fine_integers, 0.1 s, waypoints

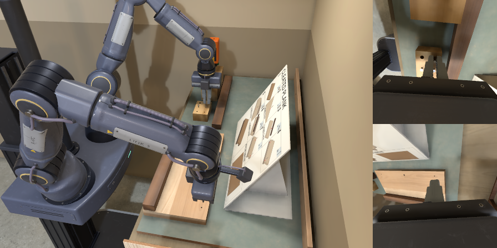R 519 -193 166, 0 31 -95, -1 -95 -31, 0. L 411 360 65, 0 0 -100, 100 0 0, 6. Base. Camera 617 -713 798, -21 76 -61, 97 23 -6
51904,-19278,16632,-28265,89,-10,0,41141,35999,6503,-22233,-22169,-16,620,0,0,0

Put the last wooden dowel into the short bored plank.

51657,-19170,16531,-28263,89,-14,118,41227,35535,9402,-22296,-22144,77,0,4,-5,-5
